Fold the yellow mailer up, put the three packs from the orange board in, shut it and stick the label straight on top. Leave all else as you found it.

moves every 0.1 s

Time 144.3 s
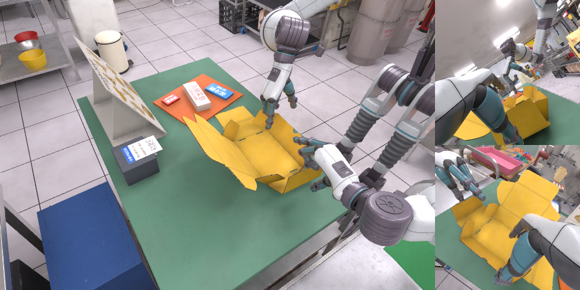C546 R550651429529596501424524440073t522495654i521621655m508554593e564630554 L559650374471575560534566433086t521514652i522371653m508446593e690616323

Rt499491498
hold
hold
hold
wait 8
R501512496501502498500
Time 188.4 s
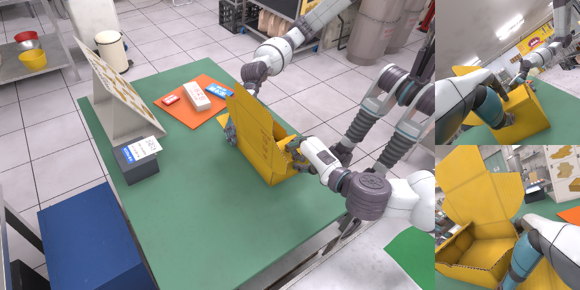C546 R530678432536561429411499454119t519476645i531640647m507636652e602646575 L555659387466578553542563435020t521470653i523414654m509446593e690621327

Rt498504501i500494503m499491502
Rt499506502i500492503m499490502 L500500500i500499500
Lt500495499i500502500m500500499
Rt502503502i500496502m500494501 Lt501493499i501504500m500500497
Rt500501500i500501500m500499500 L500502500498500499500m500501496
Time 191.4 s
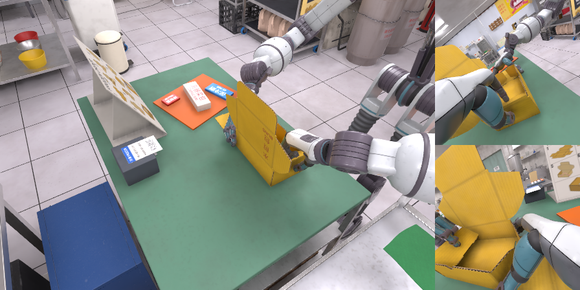C546 R530678432536561430411500454119t520474644i530642646m507638650e602646575 L555665389489598516555520419016t521467653i523416655m509445593e675602318

Rt500505502i500497501m499496501 L500501500499500499500
Rt499508503i500494502m499495501 L499500500
Rt500506502
Rt500504502i500497502 L500502500499501499500t500493499i501506499m500500499
L500506499496503498500m500500498
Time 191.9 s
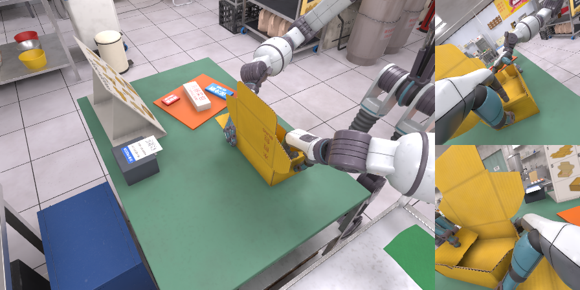C546 R530678432536561430411500454119t519476645i530641646m507638650e602646575 L555666389491598515554518418014t522466653i523418655m509445592e675602318

Rt500503501 L499509498494504496500m500500497
Rt500502500i501497501m500496501 L499510498493502495500t500495499i501506499
Rt500501500i501498501m500497501 L500510499493500495500t501495499i501505499m500500498
Rt500499500i501499501 L501510499492500495500t500495499i500505499m500500498
Rm499497501 L501512498492500494500i500505499
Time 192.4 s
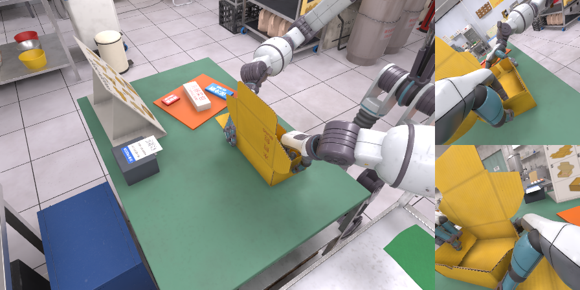C546 R530678432536561429411500454119t520474645i531642646m507638651e602646575 L555669388498600502552503415007t522460652i523422654m509445587e668599319

L501514498492500494500t500495499i500506499m500501499
Rt501500500i499499500m499498500 L500516498492500494500i501507499
L497516496494501495500t501493498
L494516493495501496500t501492498i501507498
L492515491496501497500t501489497i501508498m500500504
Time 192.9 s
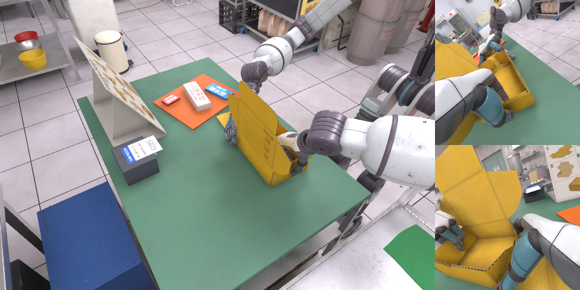C546 R530678432536561430411500454119t521474645i530642646m507638650e602646575 L553672387505599490551488415006t522462653i524426653m509445584e660597321

Rm499498501 L490515491497501497500t500487497i501508498
L489512492497502497500t500486496i501508498m500501501
L490511493496502497500t501484496m500501500e484497505
L490511494496501498500
L491510495497501498500t501482495i501505498m500501499
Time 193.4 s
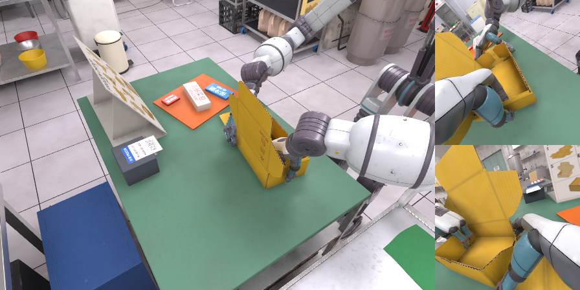C546 R530678432536561430411500454119t521474645i530642646m507638651e602646575 L549675384510598482547480414004t522462653i525431652m509445584e652596323

Rt501502501i500499501m499504497 L495509497
Lt501480494i501506498
Ri500498501m499504496
Rm499501499 Lt501478493i501507498m500500499
Rt500497498i500501499m500503498 Li501508498
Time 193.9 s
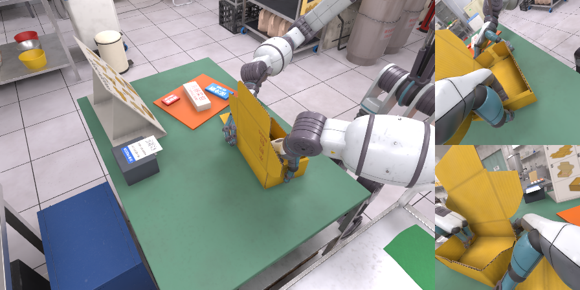C546 R530678432536561430411500454119t522475646i530641647m506642647e601646575 L548676384510598481546478414003t522461653i525431651m509444584e650596324

Rt499493496i500506495m500506496 Lt502477492i501509497m500500498
Rt498490494i500511491m500509493
Rt498490492i500512490m500510492 Lt502475492i502510497
Rt501494495i500508494m500507494 L498505499i502511496m500501498
Rt502498497i500503498 Lt502474491i502512496m500501497
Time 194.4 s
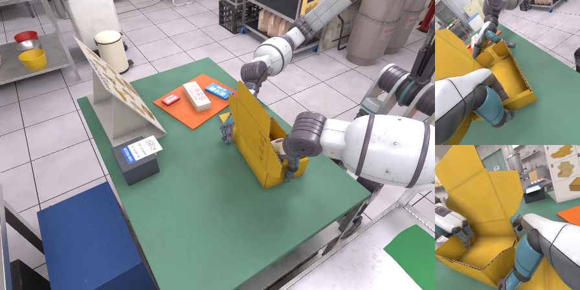C546 R530678432536561430411500454119t521462637i530654636m506653638e601646575 L548676384510598481546478414002t523461653i525432652m509444583e650596324

Rt501500499
Rt500499498 Lt502472490i502513495
hold
Rt500500499 Lt503470489i503514494m500501498
hold
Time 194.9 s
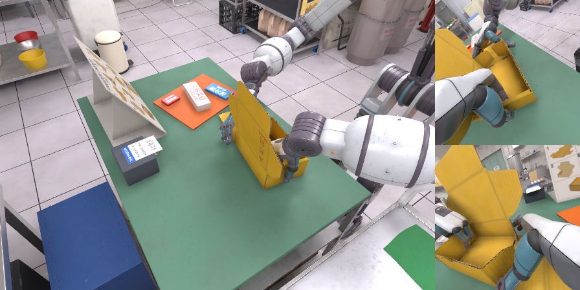C546 R530678432536561430411500454119t521462635i530654636m506654637e601646575 L548676384511598481546478414002t523461652i526433652m509444582e650596324

hold
R498499502 Lt503469488i502515493m500501497
R495495508
R491490517501501501500
R488485528504503502500
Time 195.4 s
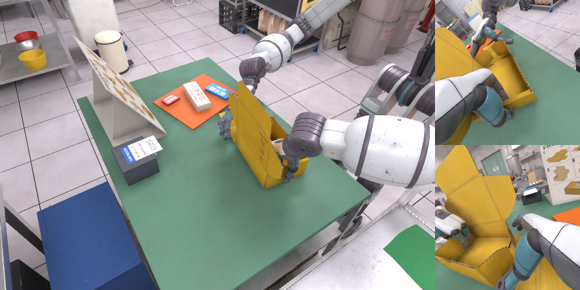C546 R527675437535562430411500455119t521462635i530654636m506654637e601644578 L548676384511598481546478414001t523460652i526433651m509443580e650596324

R489480535507505503500
R493475537511505506500
R499470532513503509500
R504465523515500510500
R507466515515498510500
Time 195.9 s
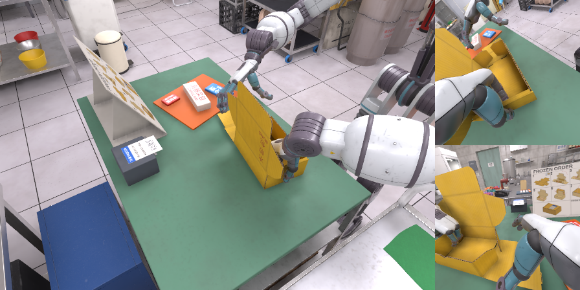C546 R526660454522580444408497460119t521462635i530654637m506654637e601634591 L548676384511598481546478414001t523460652i526433651m509444580e650596324

R507472510512498508500 Li502514494
R506482506508498505500
R502492503
R500498500502499501500
hold
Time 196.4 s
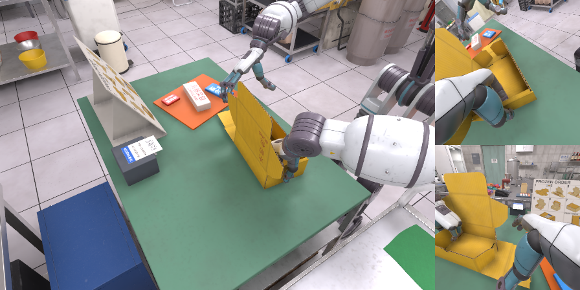C546 R528654457517586453410495457119t521462635i530654637m506654637e597628594 L548676384511598481546478414001t523460652i525433651m509444580e650596324

R499500499500500500500
Rt503501501i500501499
Rt533521510i501506497m500505500
Rt568558507i504514491m500516499
Rt578597486i506518488m500527494
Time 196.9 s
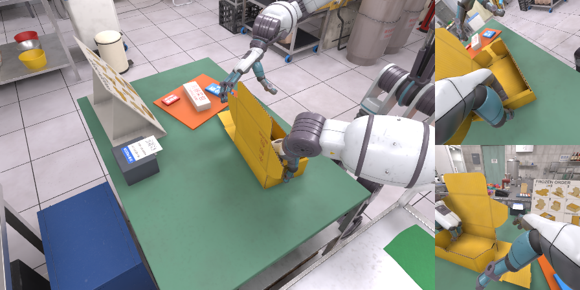C546 R528654456517586452410495458119t572497645i533664631m506666637e597628594 L548676384511598481546478414001t523460652i525433651m509444580e650596324

Rt546619459i506517487m501525492
Rt491612449m501518490
Rt470573463
Rt477528488i500499501
Rt488499507i494479520m499482515
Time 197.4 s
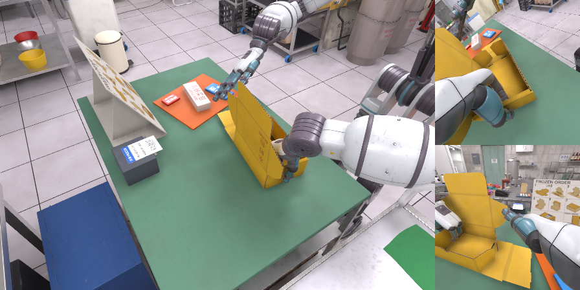C546 R528654456517586452410495458038t583624592i537676621m506689626e597628594 L548676384511598481546478414001t523460652i525433651m509444580e650596324

Rt490478517i488440536m499425529
Rt478462517i490403533m501379497
Rt464449506i495406514m503391454
Rt460452493i500440498m502441444
Rt474469492i501475495m501485468
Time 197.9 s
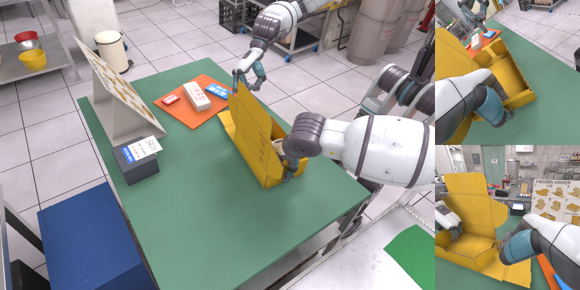C546 R528654456517586452410495458000t544566607i526559653m508555601e597628594 L548676384511598481546478414001t523460652i525433651m509444580e650596324

Rt487486494i500493498m501497491
Rt490494496i499503501m500500494
R501500498501499501500t490494496i499507501 Li502513495
R503499494502496503500t490494496i499505499
R507497488503493506500t492496497
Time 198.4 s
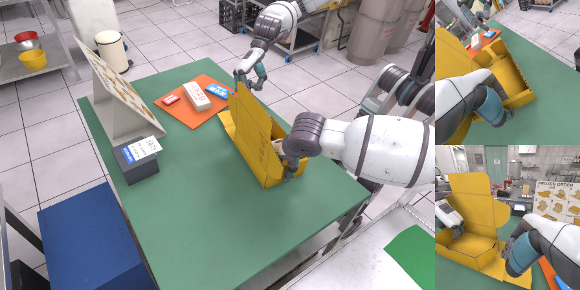C546 R529653455516588455411493454000t534557603i526559651m508555593e596628593 L548676384511598481546478414001t523460652i525432651m509444580e650596324

R510495482504490508500t496496497i499501500
R513493478504489510500t497497498i499503502
R514492476505488511500t497499498i499500501
R514493476505487512500i500500501
R514493477505487512500t499501499i500498500
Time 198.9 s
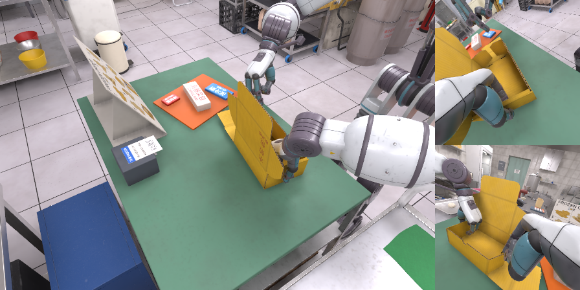C546 R536650444507594466426482435000t530554601i526560653m508555593e588629587 L548676384511598481546478414001t523459652i525432651m509443580e650596324

R514493477505487511500i500499500
R514493477505487511500t500501499i500497500
R514494476505487512500i500497500
R515494476505487512500
R516495474505487512500i500501500
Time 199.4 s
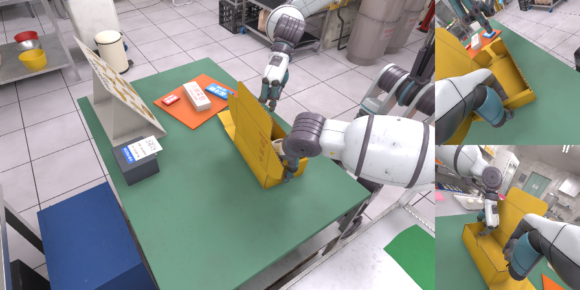C546 R543646432493597476448476418000t530555600i526558653m508555593e580631577 L548676384511598481546478414001t523459652i525432651m509443580e650596324

R518497468504487512500
R519500462502488513500i500501500
R520503456501490513500i500499500
R521506453500491513500i500498500 Lt504469488
R521507452499492512500i500499500
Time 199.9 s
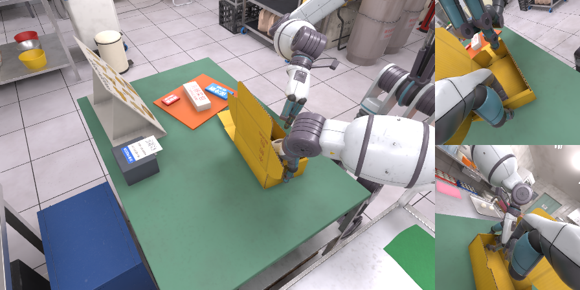C546 R552647410475594477472470409000t530555600i526559653m508555593e576639557 L548676384511598481546478414001t523459652i525432651m509443580e650596324

R519510455498493511500i500501500
R515514461498495508500
R511517470498497505500
R507518479i500501500
R503516487
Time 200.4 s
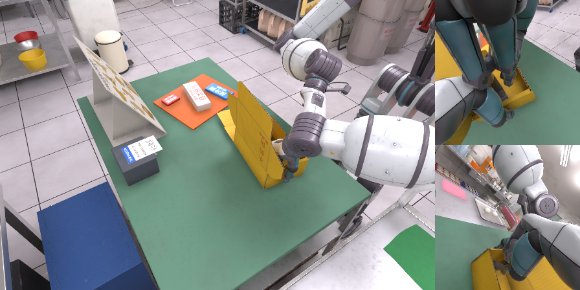C546 R558655393467590473481466408000t530554600i526560654m508555593e580648541 L548676384511598481546478414001t523459652i525432651m509443580e650596324

R501509494
R500503498500500500500
hold
hold
R499504498
R500508496
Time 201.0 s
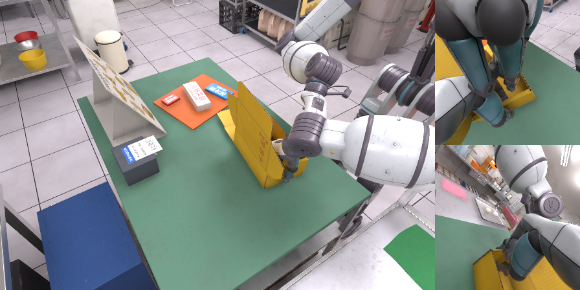C546 R558656392467590473481465408000t530554600i526560654m508555593e581650540 L548676384511598481546478414001t523459652i525432651m509443580e650596324

R500510496
R500511499
R498514500
R496515501
R494516501
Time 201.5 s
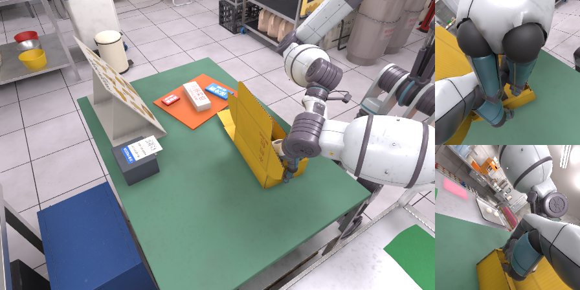C546 R559659391466590471482464409000t530554600i526560654m508555594e583651540 L548676383511597481546478414000t523459652i525433651m509443580e650596324

R494520501m501499499 Lt504471488i502511496
R493523501i500499500 Lm500501499
R492526501
R492526501
Li502512495
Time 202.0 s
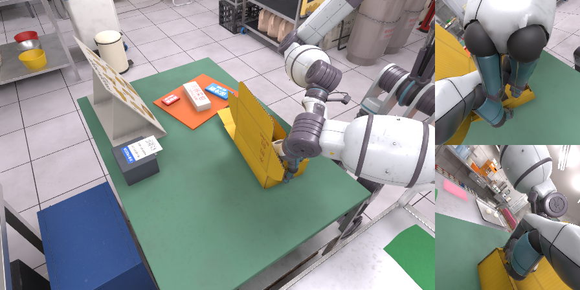C546 R560660391466589469483462409000t530554600i525564655m509554593e584651541 L548676383512597480546477414000t522457651i525433652m509443580e649595325

Rm500499499
Ri501494498
Ri501493498m500500499
hold
Ri501493498
R490525501i501492497
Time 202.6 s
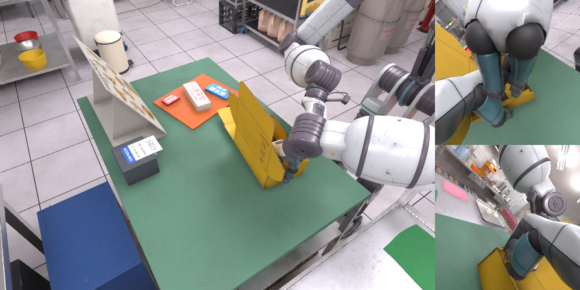C546 R560660391466589469483461409000t530555600i525564655m509554592e585651542 L548676383511597481546478414000t522457651i525433652m509443580e650596324

R489525503505501499500i502491497
R488526505i502489496
R487526505i502487495 Lt505472489
R487527505i502486495
Ri503484494m500500501 Lt505471488
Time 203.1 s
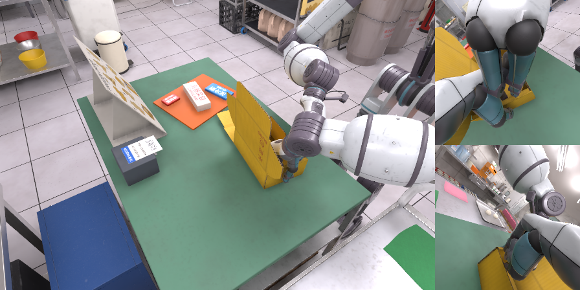C546 R559660392467589468483461410000t530555600i525566656m509554592e584651544 L548676384511597480546477414000t522458651i525433652m509442580e649596325

Ri503482494
Lm500502499
hold
R488526502 Lt505476492i501507498
Ri503482493 Lt505483495i500501500
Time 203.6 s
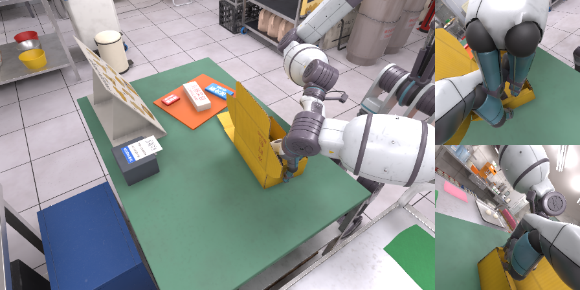C546 R559660392467588468483461410000t530555600i525565655m509554593e584650544 L548676384511597480546477414000t522458652i525433652m509442580e649595325

Ri503482493m500501500 Lt503487497i499498501
Ri504481493 Lt502492498i499495501m500502499
Ri504480492 Lt502495499i499494502
Ri503479491 Lt500498500i499495501
Rm500501501 Lt498501501i499495502m500503514
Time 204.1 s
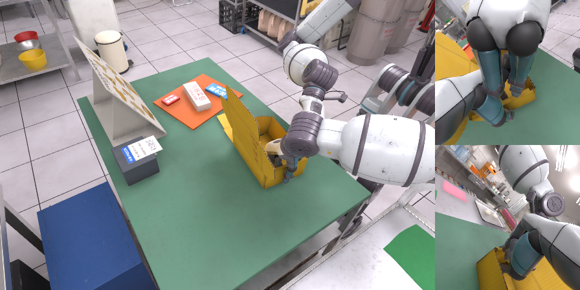C546 R559660392467588467483460410000t530555600i525563655m509554592e584650544 L548676384512597481546477414006t522461653i524426654m509442580e648596325

Ri502477490 Lm500503516
Ri504479491 Lm500502516
Lm499500508
Ri504478491 Lm499501508
R491523501i504477490m501500501
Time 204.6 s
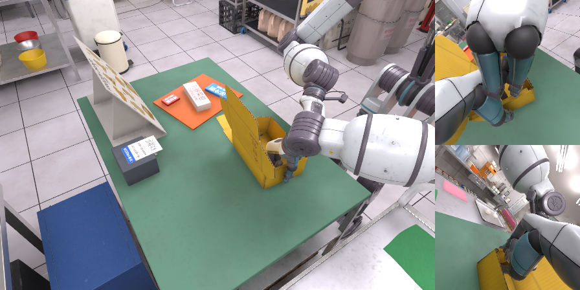C546 R559660392465588468483460410000t530555600i525563655m508555593e584651544 L548676385511598481546478414007t520461653i523423655m508445592e649596325

R492515499i505476490 Lt501498500m500501508
R494504499
R495493502 Lt502498500m500501509
R493483510504502496500i504481491m500501502e485489500 Lt501497500
R489475522502504493500i500497499e483484512 Lt501497499
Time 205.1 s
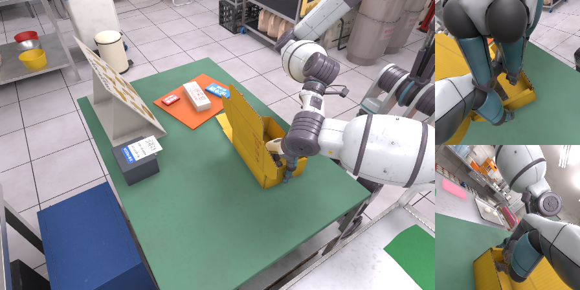C546 R557655395467590472480465409000t530552601i527550650m509555594e581649543 L547675384511598481546478414006t522461654i523423655m509447594e649595324

R485478536502506489500t500502499i499505502
R481484546502508486500t500502499i499507503m500500499 Lm499499506
R477489550501510484500t500502499 Lt500497499
R475493549500511483500i500502501 Lm499499505
R476498545499511483500
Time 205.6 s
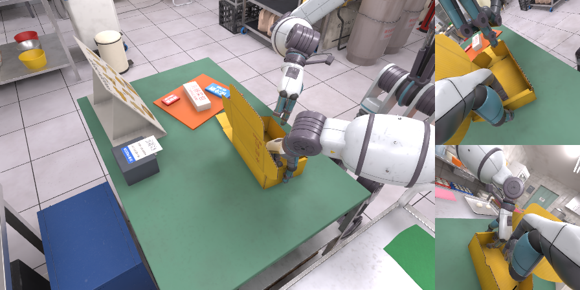C546 R548647419487596475458472414000t529554600i526559654m509555593e577639561 L547675384510598481547479414006t521461653i523424655m508447594e650595324

R477503539498512483500 Lt500496499
R477507534496513484500 Lm500499504
R478509531495513486500
R479511529495513486500 Lt501496499m500499504
R479511527494513486500 Lm500499504
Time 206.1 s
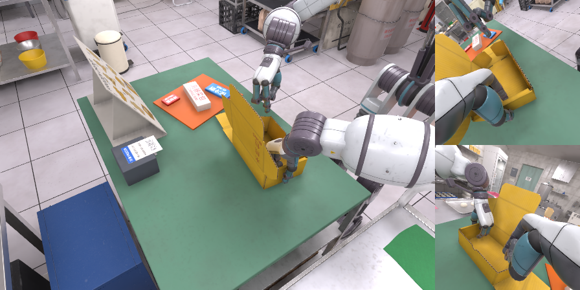C546 R538649436507594467433480429000t530554600i526560654m509555593e584633578 L547675384510598481547479414005t521461653i523424655m508446594e650595324

R479512527494514486500
R479512528494514487500 Lm500499504
R480512528494513487500
R479511528495513486500 Lm500499504
R481510525495512487500 Lt500496499
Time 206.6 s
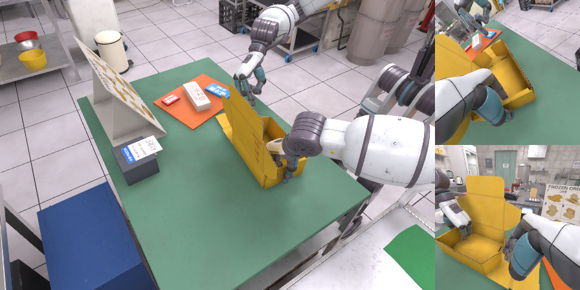C546 R528654451519586453414492450000t530554600i526560654m509555593e593630589 L547675384510598481547479414005t521460653i523424655m508445593e650596324

R485509520496510490500
R491507513497507494500
R495504506499503497500 Lm500500504
Lt501496499
hold
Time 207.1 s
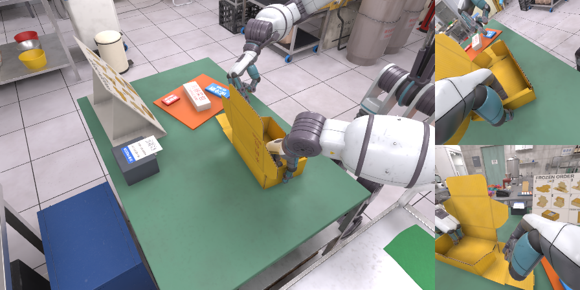C546 R525656455522582448410497457000t530554600i526560654m509555593e596629592 L547675384510598481547478414005t521460653i523424655m509445593e650596324

hold
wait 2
Rt500501503i498508502
Rt498492533i497523505 Lm500501504
Rt494464552i496548504
Rt493441546i497558498 Lt500496500
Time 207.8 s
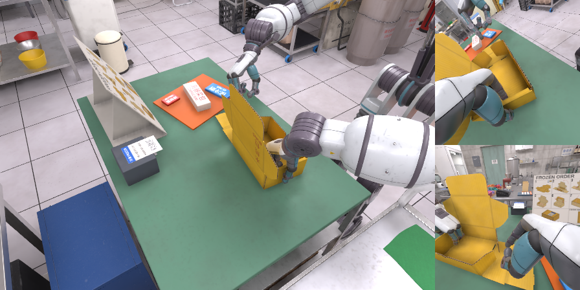C546 R525656455522583448410497457017t526537643i522595659m509555593e596629592 L547676384510598481547478414005t521460653i523424655m509446593e650596324

Rt495445522
Rt498466502i500524494
Rt499484497i500509497
Rt499492498
hold
hold
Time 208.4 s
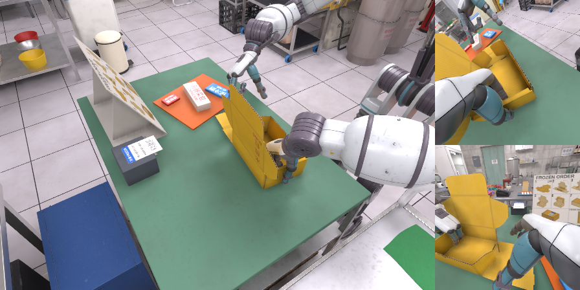C546 R525656455522583448410497457085t521487652i522629652m509555593e596629592 L547676384510598481547478414005t521460654i523424655m509446592e650596324

R499501500500496502500t500508501i500490502 Lt501498499i500499500
R497502500501492504500t500511501i500486502 L502504500t500502499i499495500m499500505
R495503501502487506500t500511501i500485502 L502498500501502500500t500507498i499492499
R494503501501484507500t500510500i500488500 L501491499501503500500t501510498i499491499
R494502502501483508500t500510500i500489500 L501485498501504500500t500509500i499494500
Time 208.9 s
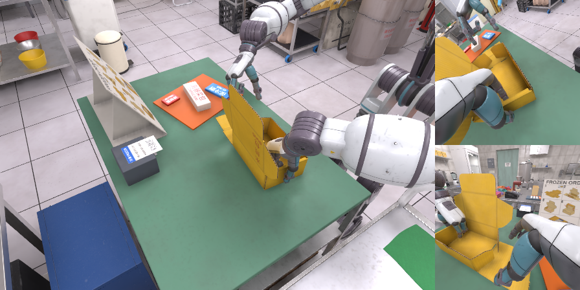C546 R523657456523585454419491442063t521500653i522612655m509555593e591623595 L548674384510598481544479413014t521466652i523417654m508446597e650595324

R495503502501482508500t500511500i500489496 L501480498501503500500t500505501m500500499
R496504501502482508500t500510499i500490492 L503473499503500502500m501500496
R495504501502482508500t501510493i500495493 L504467500506497503500e515489490
R495503501501482508500t501508495i500498499 L505463500508494504500e520489488
R495503502501482508500t500510501i501490497m500500497 L503465503508492506500m500500499e521491489
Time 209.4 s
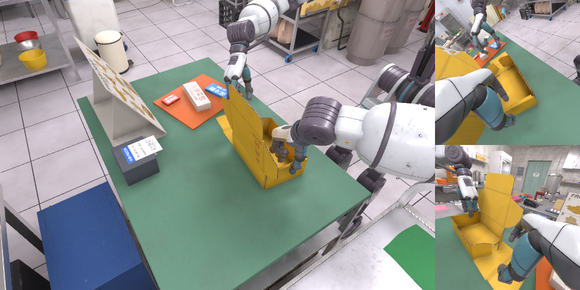C546 R520658457523590464444482419040t522516648i522599648m509555593e582616594 L549658383506599488547487413021t521471653i522414655m509446594e656590319

R495505502502482508500t499497503i500499497m499500500 L498476513507490508500
R494504502502482508500t500499496 L493486523504488511500
R495504502502482508500t501498492m500500501 L490494529503487513500
R495503501502482508500t500504495i500499500 L488496530502487513500
R495503501502482509500t500500498i500501500 L490498526502490511500
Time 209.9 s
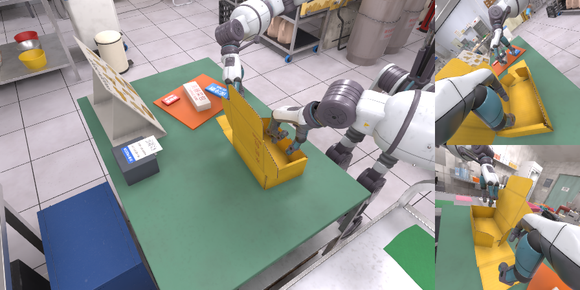C546 R518660458519595474476479405038t522518645i522598645m508555593e577617588 L545650395489599495565504424021t521471653i522414655m509446593e662592318

R495503502502483509500t500500498 L493499520501493509500
R496504502502483508500i500501500 L496500511501496506500
R496504501502482508500
R495503501502482508500
R495505502503482508500
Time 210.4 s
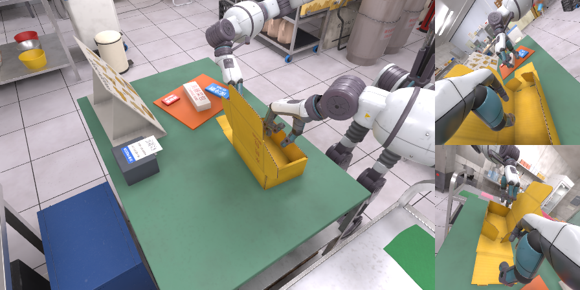C546 R515661460511598482511481402038t523518643i522598645m509555593e571618582 L542650400480598495570510429021t521471653i522414655m509446593e663595319

R495513504504483508500
R495520505504486507500
R495526506504491505500
R496526506504496503500
R499518504
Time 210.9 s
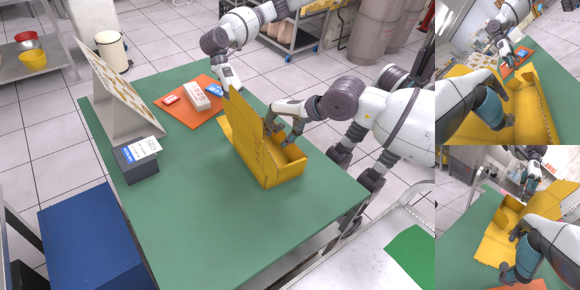C546 R512672463503599490533490406038t523518643i522598645m509555593e569620577 L542650400480598495570511429021t521471653i522414655m509446593e663596319

hold
R500500500501501500500
hold
hold
Lt500499500i500499500
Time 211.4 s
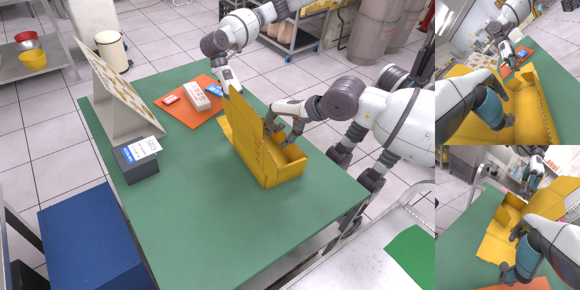C546 R512673463503600492533491406038t523518643i522598645m509555593e569620576 L542650400480598495570511429021t521471653i522414655m509446593e663595319

Lt518494501i500486501m500499503
Lt549469491i501458496m498485539
Lt563445472i505430480m495432562
Lt546428452i510431469m498378534
Lt504427445i512456474m500382492
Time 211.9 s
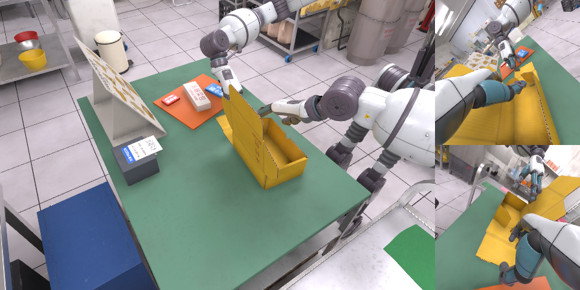C546 R512673463503600492533491406038t523518643i522598645m509555593e569620577 L542650400480598495570511429042t592408619i529338633m505353654e663596319

Lt488453463i510482486m502430470
Lt491481484i506492493m501485489
Lt501503503i498508508m500509507
Lt497518513i490545529m499559526
Lt484534517i488586534m500610502
